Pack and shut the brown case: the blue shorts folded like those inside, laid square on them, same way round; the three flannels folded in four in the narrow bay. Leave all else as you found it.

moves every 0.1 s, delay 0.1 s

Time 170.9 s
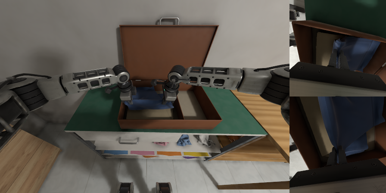C547 R528613345490599513501487599007e591541299 L480613346509599512501488599008e415550300 E500546

R500511489497500500500e500501500 L500510488497500500500
R500510488497500500500 L499509489497500500500
R499509489497500500500 L499510489497500500500
R500509489496500500500 L500510489497500500500
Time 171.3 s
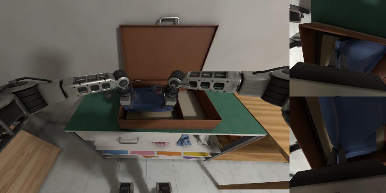C547 R528618340490599508501492600007e592542298 L480617341509599508501492600008e414552299 E500546

R500510489496500500500 L500509489497500500500
R500510489497500500500 L500509489497500500500
R500510491498500500500 L500511491497500500500
R500511493498500500500 L500511493497500500500
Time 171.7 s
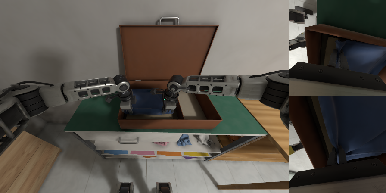C547 R528622335490599504501496600007e592544298 L480622336509600503501496600008e413555298 E500546

R500512494497500500500 L500511494
R500511495 L500511494498500500500e502502500
R500507496499500500500 L499507496
L499504499
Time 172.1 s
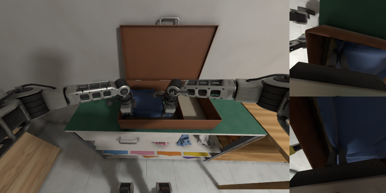C547 R528626333490599501501499600007e592547298 L480626333509600500501499600009e414557298 E500546

hold
hold
R501500500499500500508 L499501500499500501507
R501497500499500500523 L499498500499500501521
R500496499 L500497499500500500500
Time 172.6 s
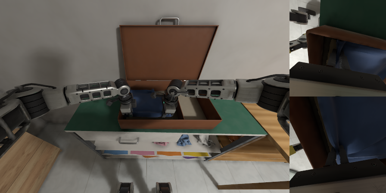C547 R528626333489599501501499600013e592547298 L480626333509600500501500600012e414556298 E500546

R499495498500501500503 L500496499501500500504
R500496497 L500496497500500500500
R500495496 L500495496
R500491496 L500491496
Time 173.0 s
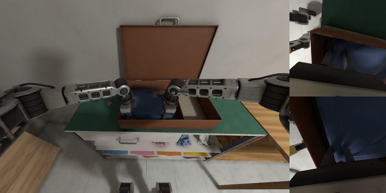C547 R528625332489599500502500600034e592546297 L480625332508600500501500600034e413556298 E500546

R500486496 L500486496
R500481497 L500481497
R500478499 L500478499
R500476500 L500476500
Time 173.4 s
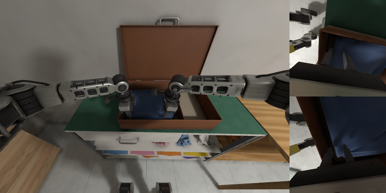C547 R528619330489599500502500600034e594543297 L480619331509600500501500600034e412553298 E500546

R500476500 L500475500
R500476500 L500476500
R501477499 L499477499
R506481494501500500500 L493481494501500500500
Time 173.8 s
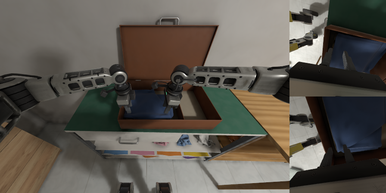C547 R528608330489599500502500600034e596538296 L480608331509600500501500600034e410549299 E500546

R512485489501500500503 L487485489502500500503
R515487487502499500500 L484487487
R516488486 L484488487501500500500
R515487486501500500500 L484488487502500500500e482490489
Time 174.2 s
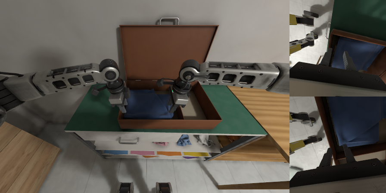C547 R533600325489599503501497600037e602535292 L474600326509600502501498600037e404545296 E500546

R515487486502501500500 L484487487502500500500
R515488486502500500500 L484487486501500500500
R515487487501500500503 L484487486501500500503
R516487487501500499500 L484487487502500500500
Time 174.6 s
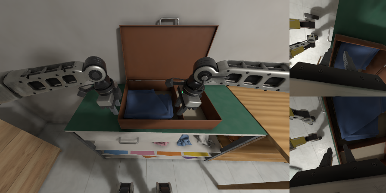C547 R540594319489599506501494600039e610532285 L467594320509599505501495600037e396542290 E500546

R516487486502500499500 L484487487
R515487486502500500500 L484488486501500500500
R514489487501500500500 L485488487502500501500
R508493492 L491493493
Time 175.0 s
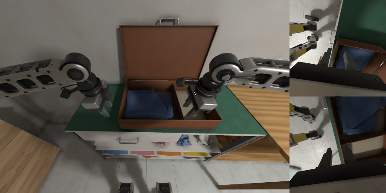C547 R547588313490599509502492600040e616530277 L460588314509599508501492600040e389539284 E500546

L497498498500500500500
R500500501500500500500
hold
B500500499
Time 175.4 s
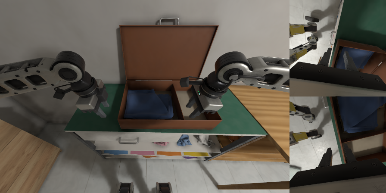C547 R548587312490599509501491600040e618530274 L458587313509599509501491600040e386538281 E500546

B497500492
B492500481
B486500468
R501500499 B481501456
